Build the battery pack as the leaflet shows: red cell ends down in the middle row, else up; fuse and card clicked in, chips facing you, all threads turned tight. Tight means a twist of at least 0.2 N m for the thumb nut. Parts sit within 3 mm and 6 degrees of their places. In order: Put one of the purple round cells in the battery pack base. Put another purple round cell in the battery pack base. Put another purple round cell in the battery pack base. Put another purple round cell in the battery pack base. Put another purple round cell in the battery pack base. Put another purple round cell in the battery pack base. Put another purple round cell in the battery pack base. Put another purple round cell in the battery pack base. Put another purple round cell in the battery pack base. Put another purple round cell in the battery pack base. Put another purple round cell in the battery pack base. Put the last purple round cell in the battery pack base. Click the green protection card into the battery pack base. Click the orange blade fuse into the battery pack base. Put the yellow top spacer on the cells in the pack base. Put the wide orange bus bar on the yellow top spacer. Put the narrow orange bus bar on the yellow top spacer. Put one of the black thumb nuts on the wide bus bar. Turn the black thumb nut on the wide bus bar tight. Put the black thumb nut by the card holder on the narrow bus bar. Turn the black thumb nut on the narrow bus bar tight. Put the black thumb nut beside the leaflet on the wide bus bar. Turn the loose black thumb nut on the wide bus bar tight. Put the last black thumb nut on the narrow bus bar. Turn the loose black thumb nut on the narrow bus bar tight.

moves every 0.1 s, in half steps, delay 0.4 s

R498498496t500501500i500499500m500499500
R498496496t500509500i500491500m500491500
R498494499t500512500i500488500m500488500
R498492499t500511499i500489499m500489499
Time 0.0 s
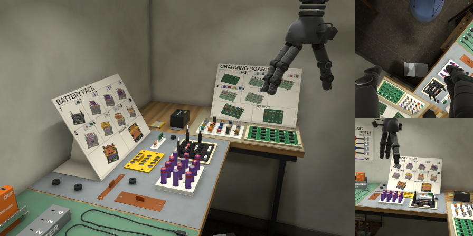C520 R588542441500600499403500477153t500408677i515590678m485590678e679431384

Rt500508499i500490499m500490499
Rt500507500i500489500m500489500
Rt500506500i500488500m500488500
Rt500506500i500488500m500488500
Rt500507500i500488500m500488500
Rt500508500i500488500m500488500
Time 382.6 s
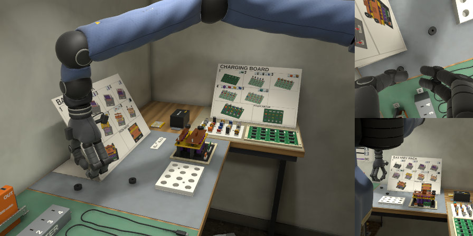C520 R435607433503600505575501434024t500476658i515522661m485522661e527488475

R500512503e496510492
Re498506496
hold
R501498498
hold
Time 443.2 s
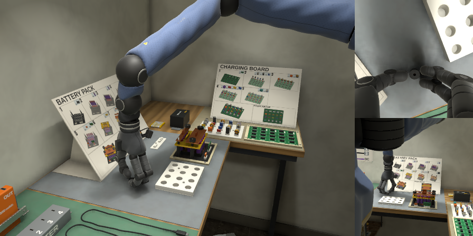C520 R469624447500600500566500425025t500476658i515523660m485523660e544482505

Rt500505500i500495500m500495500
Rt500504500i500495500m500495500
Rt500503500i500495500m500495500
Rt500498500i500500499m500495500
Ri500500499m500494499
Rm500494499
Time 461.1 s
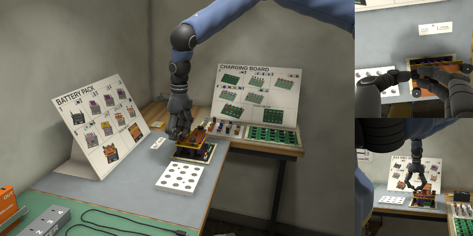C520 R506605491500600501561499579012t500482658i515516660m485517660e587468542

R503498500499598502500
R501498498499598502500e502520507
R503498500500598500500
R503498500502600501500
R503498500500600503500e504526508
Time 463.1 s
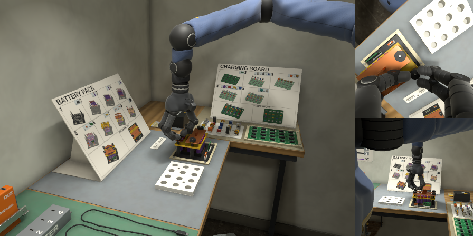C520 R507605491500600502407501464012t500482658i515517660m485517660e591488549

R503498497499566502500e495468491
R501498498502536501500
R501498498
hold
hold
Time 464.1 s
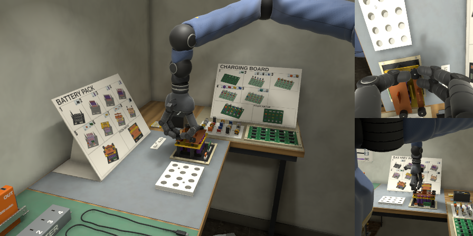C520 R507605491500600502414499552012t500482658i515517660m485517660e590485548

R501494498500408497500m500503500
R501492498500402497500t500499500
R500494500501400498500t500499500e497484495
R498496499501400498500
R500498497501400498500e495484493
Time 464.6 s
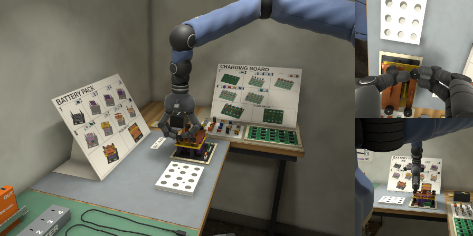C520 R507605491500600502400500505017t500480658i515519660m485520660e589482547

R500498497500400497500
R500496500500400497500e495484493
R498496499501402498500
R500496497501402498500e494484492
R500498497500400497500
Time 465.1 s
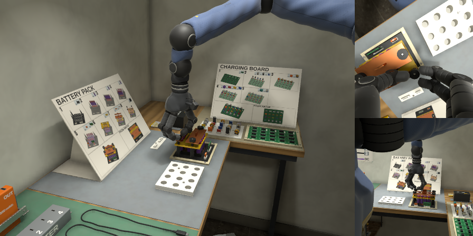C520 R506605491501600502436502423019t500479658i515520660m485520660e588477546

R500496497500400497500e493482489
R500496497501400498500
R500496497501402498500e493480489
R501498496500402497500
R501496496500402497500e492480488
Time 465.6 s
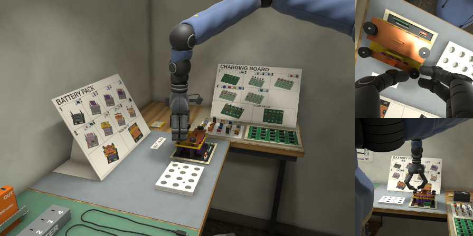C520 R506605491501600502513502401019t500479658i515520660m485520660e587473544

R501496496501400498500
R501496496501400498500
R501498496500402497500e492480485
R501498496500400497500
R501496496500402497500
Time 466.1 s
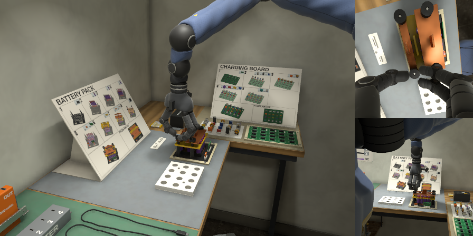C520 R506605491501600503591500459019t500479658i515520660m485520660e585466540

R503496497500400497500e492478485
R503498497500402497500
R504496495501402498500
R504496495501400498500e491478482
R503496497500400497500
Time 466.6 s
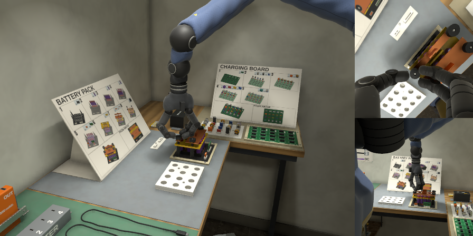C520 R505605491501600503588498548019t500479658i515520660m485520660e583459536

R503498497500402497500
R503498497500400497500e488478480
R504500498501406496500e491492489
R501498498500418497500e503530518
R503500500500440497500e511546533
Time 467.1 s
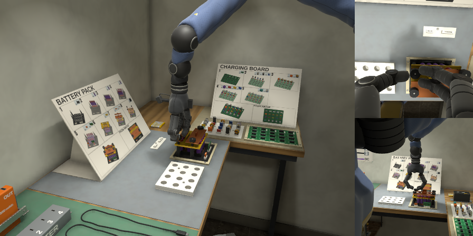C520 R506605490501600503516497599019t500479658i515520660m485520660e582452531

R503498500500470500500
hold
hold
hold
R501498498500508500500t500505501i500495500m500495500e499522510
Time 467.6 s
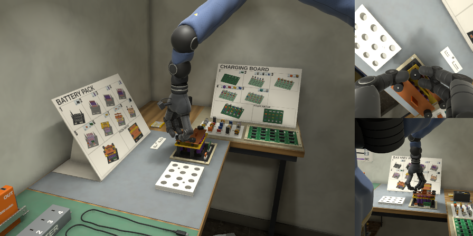C520 R506606491501600503447498585019t500479658i515520660m485520660e582455533

R500498500500518500500e504528517
R500498500500536500500t500505500i500495500m500495500
R500496497502556501500t500500499i500499499m500499499
R501498496500576503500t500502498i500498498m500499499
R500498497502592504500t500504497i500497498m500497498
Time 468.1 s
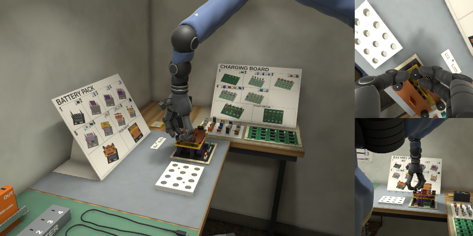C520 R506605490501600504448497585017t500480659i515519660m485520660e583456534

R500498497502598504500i500496498m500496498e503530515
R500498497500600503500t500504498
R500498497499598504500t500505498i500495498m500495498e505524512
R501498498502598504500
R501498498502598504500
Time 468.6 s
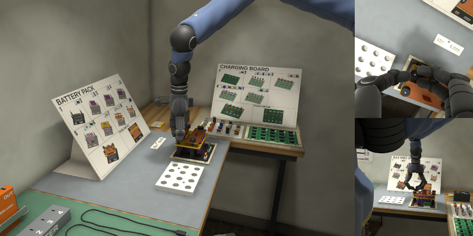C520 R506605491501600504511496599012t500482658i515516660m485517660e584464538

R501498498500598503500e504528514
R501498498499600504500
R501498498502600504500e504524511
R501498498502600504500
R501498498500600503500e504522508
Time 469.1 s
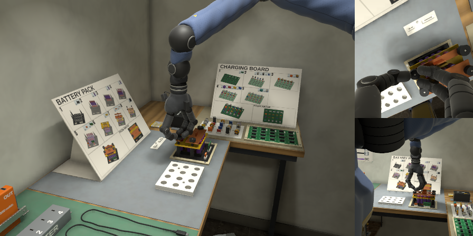C520 R505605491501600504585497552012t500482659i515516660m485517660e585470541

R501498498500600503500
R501498498500600503500
R503498497502598504500e504526511
R503498497502598504500
R503498497502600504500e504522508
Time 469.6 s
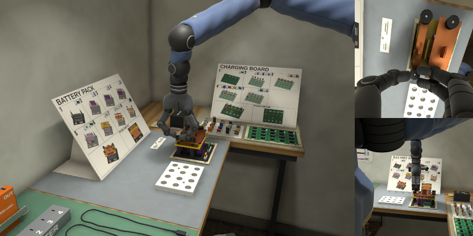C520 R506605491501600503593500463012t500482659i515516661m485517660e587475544

R503498497500600503500
R503498497500598503500e505516507
R503498497500600503500
R503498497502600504500
R503500497502600504500e504522508
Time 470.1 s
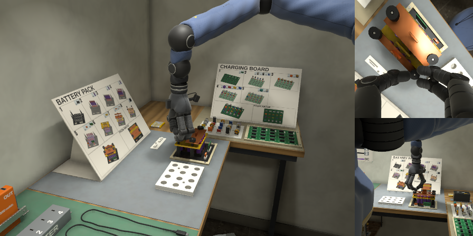C520 R506605492501600504527503404012t500482659i515516660m485517660e588481546

R503500497501600506500
R503500497500598503500e503518505
R503500497500598503500
R501500496500596503500e502518504
R501500496500594503500
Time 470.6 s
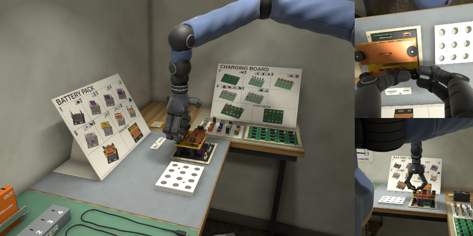C520 R506605491501600504439504421012t500482659i515516660m485517661e589485548

R501500496502594504500
R500500497502592504500e500508503
R500500497500584503500e497474495
R500500497500566503500e496466492
R501498498500536503500
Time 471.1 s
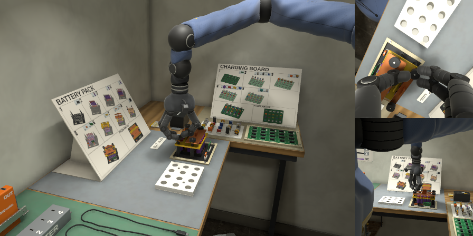C520 R507606491501600503401502489012t500482659i515516660m485517661e589488548

hold
hold
R501498498501492498500t500504498i500496498
R501498498501482498500t500502499i500498499m500498499
R501498498501464498500t500499500i500501500m500501500
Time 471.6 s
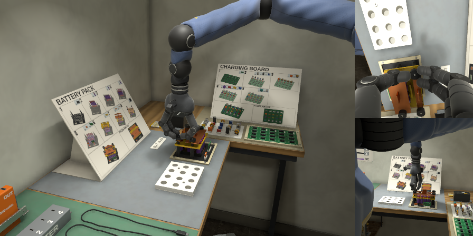C520 R506606491501600503414499551012t500482658i515516660m485517661e589485547

R501496498501444498500t500498500i500502500m500502500e500488497
R501496498500424497500t500497500i500503500m500504500
R501494498500410497500t500497500i500503500e500486497
R500494500500402497500i500503500
R498494499500400497500e497484495
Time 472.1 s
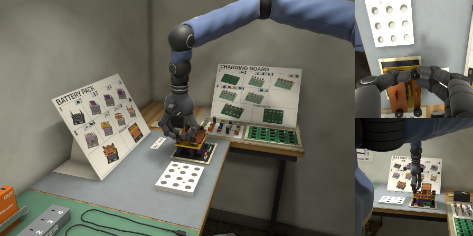C520 R506606491501600504406500534013t500482658i515516660m485517661e588483547

R501496498501400496500
R501496498501400496500m500500499e495486493
R500496500500400497500e498484493
R498496499498402496500
R500496497500402497500e494486492
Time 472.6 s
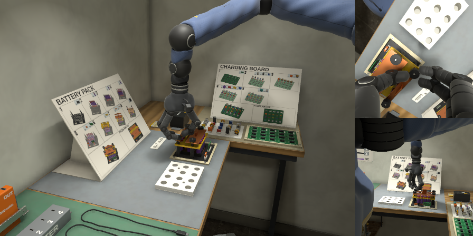C520 R506605491501600504413503452020t500479658i515520660m485521661e587478545

R500496497501400496500
R500496497501400496500e492484491
R500498497500402497500e493484489
R500496497500402497500
R500496497500400497500e493482489
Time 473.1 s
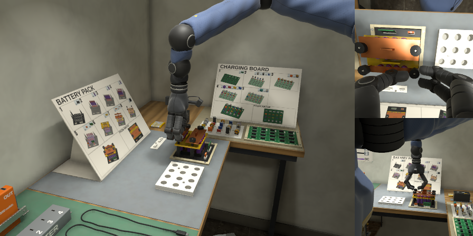C520 R506605492501600504486504401020t500478658i515520660m485520660e586473543

R500498497501400496500
R499496494501402496500e492482488
R501498496498402496500
R501498496498402496500e495478488
R501496496500402497500
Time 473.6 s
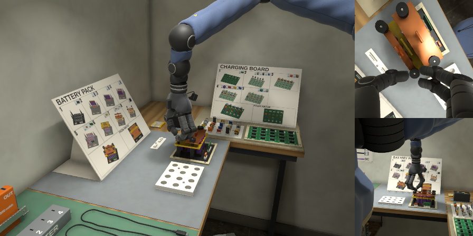C520 R506605491501600504564502423020t500478658i515520660m485520660e585468541

R501494496500400497500
R503498497500402497500e493482486
R503498497500402497500
R502496494501402496500
R504496495501400496500e489480483
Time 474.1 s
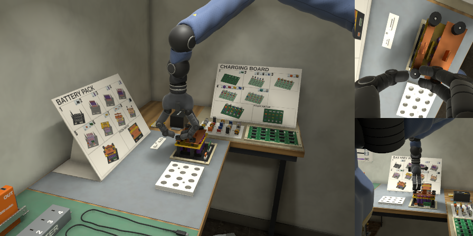C520 R505605491501600504599498513020t500478658i515520660m485520660e583461537

R503496497500402497500
R504498498498402496500e491478482
R503498497498400496500
R501498496500402497500
R504500498501406496500e494494492
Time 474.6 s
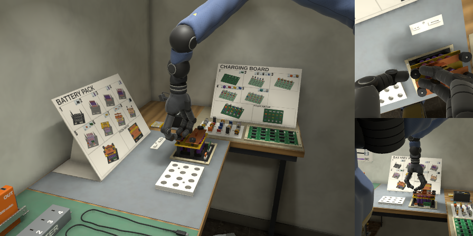C520 R506605491501600505550495587020t500478658i515520660m485520660e581454532

R503498500501418496500e504526517
R503498500500440497500e511542530
R503500500498470499500
R500496497500492500500
hold
